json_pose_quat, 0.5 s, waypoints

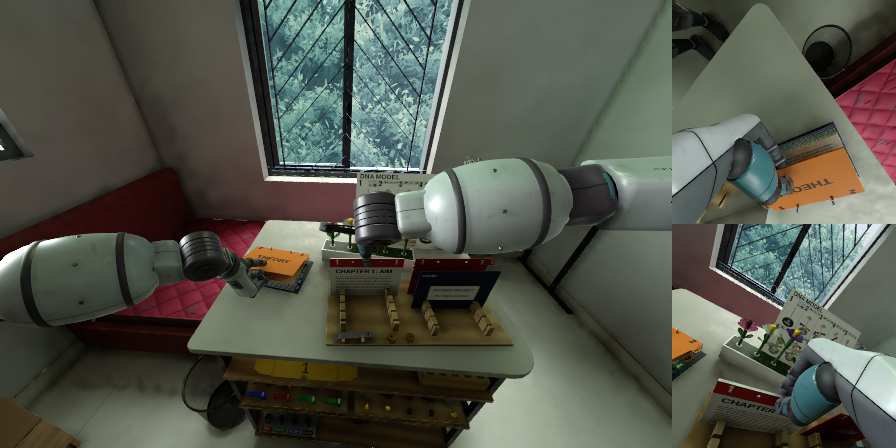R 724 -91 158, 10 -2 -99, 95 -28 11, 0, tips 22 48 153, 26 66 155, 9 54 89. L 776 232 72, 91 -25 -34, 38 15 91, 0, tips 21 -45 153, 24 -73 155, 9 -56 78. Base. Head 0 32. Camera 243 0 572, 85 0 -53, 0 -100 0
{"right": {"position": [0.724, -0.091, 0.158], "rotation": [0.041, 0.801, 0.597, 0.035], "gripper": 0.000, "thumb": [0.022, 0.048, 0.153], "index": [0.026, 0.066, 0.155], "middle": [0.009, 0.054, 0.089]}, "left": {"position": [0.776, 0.232, 0.072], "rotation": [0.499, 0.584, 0.573, 0.286], "gripper": 0.000, "thumb": [0.021, -0.045, 0.153], "index": [0.024, -0.073, 0.155], "middle": [0.009, -0.056, 0.078]}, "base": [0.000, 0.000, 0.000], "head": [-0.001, 0.559]}

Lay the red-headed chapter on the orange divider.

{"right": {"position": [0.724, -0.091, 0.190], "thumb": [0.023, 0.063, 0.148], "index": [0.027, 0.052, 0.150], "middle": [0.009, 0.054, 0.082]}, "left": {"position": [0.766, 0.235, 0.070], "rotation": [0.468, 0.600, 0.591, 0.267], "thumb": [0.022, -0.045, 0.153], "index": [0.024, -0.072, 0.155]}, "head": [-0.002, 0.562]}
